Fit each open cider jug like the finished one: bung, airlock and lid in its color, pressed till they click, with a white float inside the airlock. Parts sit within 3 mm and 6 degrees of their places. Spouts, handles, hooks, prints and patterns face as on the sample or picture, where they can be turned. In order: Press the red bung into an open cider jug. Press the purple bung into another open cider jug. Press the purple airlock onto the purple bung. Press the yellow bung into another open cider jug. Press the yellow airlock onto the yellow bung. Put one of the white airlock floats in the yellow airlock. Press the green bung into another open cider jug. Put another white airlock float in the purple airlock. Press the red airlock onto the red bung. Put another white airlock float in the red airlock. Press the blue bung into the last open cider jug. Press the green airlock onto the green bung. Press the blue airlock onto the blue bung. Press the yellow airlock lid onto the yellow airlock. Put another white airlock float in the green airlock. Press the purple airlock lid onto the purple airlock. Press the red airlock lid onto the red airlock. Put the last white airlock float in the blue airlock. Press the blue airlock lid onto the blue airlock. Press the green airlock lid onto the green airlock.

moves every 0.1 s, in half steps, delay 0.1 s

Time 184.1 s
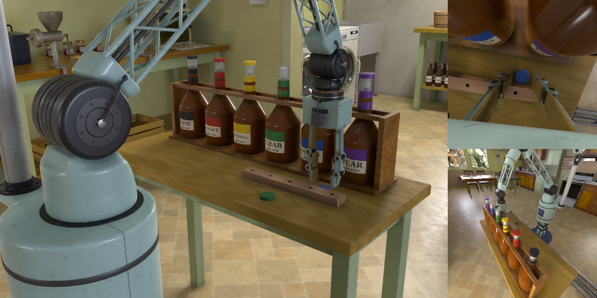C519 R572638582500600500574500433059e528450543

R500522500
R500510500
hold
hold
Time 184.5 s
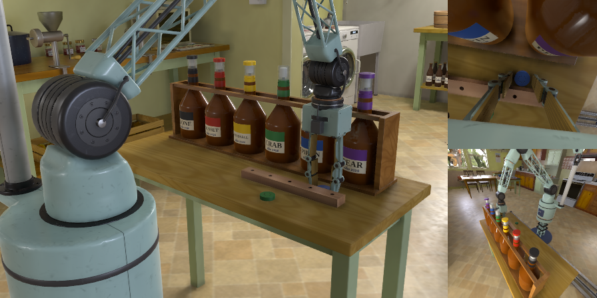C519 R572643582500600500574500433059e530454545

R500500500500500500460
R500500500500500500460
R500500500500500500460
hold
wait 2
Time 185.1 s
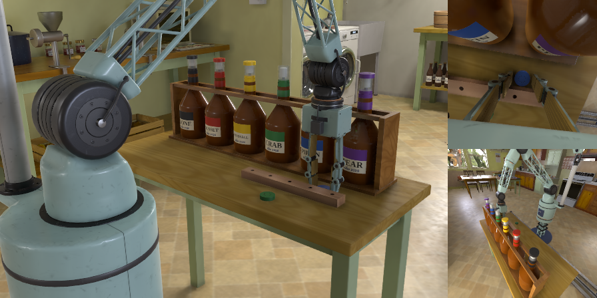C519 R572643582500600500574500433054e530454545

R500500500500500500460
R500500500500500500490
R500498500500500500490
R500488500500500500490
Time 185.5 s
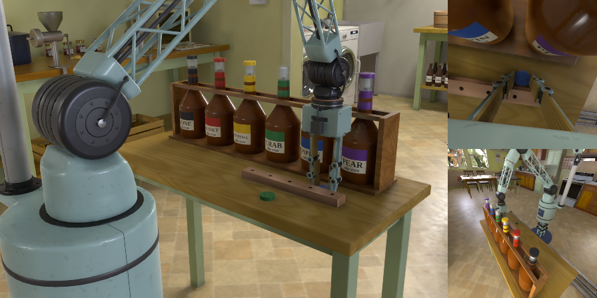C519 R572643582500600500574500433044e530454545

R500472500
R500444503
R499422506500498500500
R500404510
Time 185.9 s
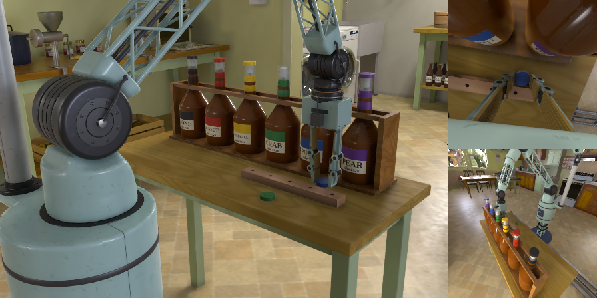C519 R572637582500600500574500433044e528450543

R503396513498498501500
R503392516498498501500
R504390520498496501500
R502392524
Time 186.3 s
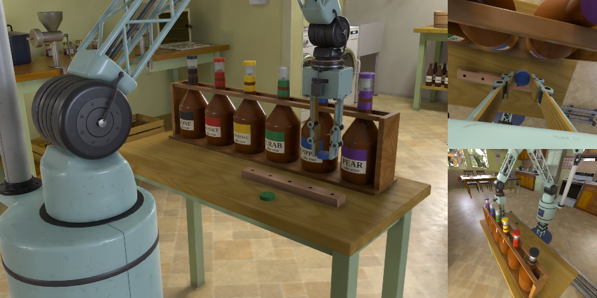C519 R572613585501600501576500435044e518438536

R505392527498498501500
R504394530498498501500
R505396535500496503500
R503398539
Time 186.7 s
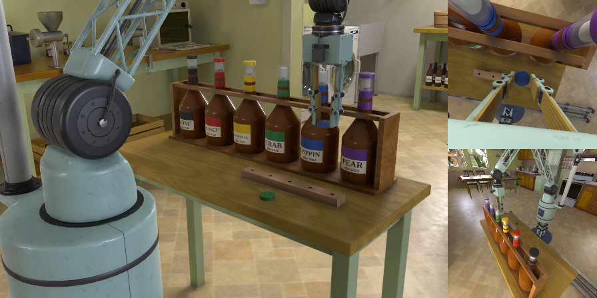C519 R573591590501600500577499436044e509428531

R506400542
R507400549500498500500
R508404553500496500500
R508410563500496500500
